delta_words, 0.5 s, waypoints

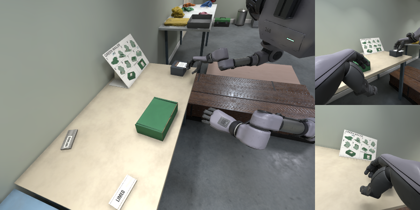R 191 582 959, -50 87 -4, -64 -34 69, 34, tips 15 22 124, 23 72 125, 5 71 125, -13 72 122, -33 73 109. L 239 571 499, 3 75 67, 79 38 -47, 64, tips 15 -7 125, 24 -86 126, 5 -86 126, -14 -87 122, -36 -87 109. Base. Camera 714, -5 68 73, 100 7 0

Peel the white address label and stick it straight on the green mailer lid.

R right 72 down 17 away 98 tipaway 28 cw 6 tipleft 16 close 1t500500500i500499500m500499500r500500500l500500500 L open 1t500500500i500500500m500500500r500500500l500500500
